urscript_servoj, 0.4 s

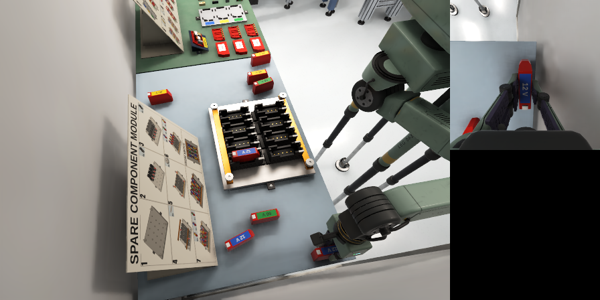R joints -105 104 79 102 83 97 3, 525 422 906, 0 16 -99, 1 99 16, 21. Torso joints 577. Base. Camera 805 451 1596, -8 -48 -87, -98 19 -2
servoj([-1.8313, 1.8223, 1.3777, 1.7754, 1.4447, 1.6984, 0.0454])
rq_move(210)
set_torso([0.577])
set_base([0.000, 0.000, 0.0000])

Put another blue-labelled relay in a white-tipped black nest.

servoj([-1.8329, 1.8429, 1.3522, 1.7665, 1.4209, 1.7177, 0.0486])
rq_move(227)
